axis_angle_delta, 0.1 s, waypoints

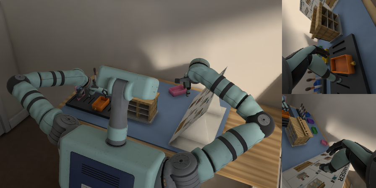R 541 -103 1081, 8 4 -100, 90 42 9, 40, tips 13 13 105, 18 66 106, 3 66 105. L 557 377 881, 28 22 -94, -62 79 0, 74, tips 13 4 104, 18 -83 105, 3 -83 105. Base. Camera -504 -352 1799, 75 33 -58, 42 -91 2

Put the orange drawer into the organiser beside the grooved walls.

right position: 0.0 0.0 -0.1; rotation: 0.50 0.60 -0.63 0.5; gripper: 4.1; thumb: 0.0 0.0 0.0; middle: 0.0 0.0 0.0
left position: 0.1 0.2 -0.9; rotation: -0.01 0.02 -1.00 20.8; gripper: 7.5; thumb: 0.0 0.1 0.0; index: 0.0 0.0 0.0; middle: 0.0 0.0 0.0
base: 0.0 0.0 0.0
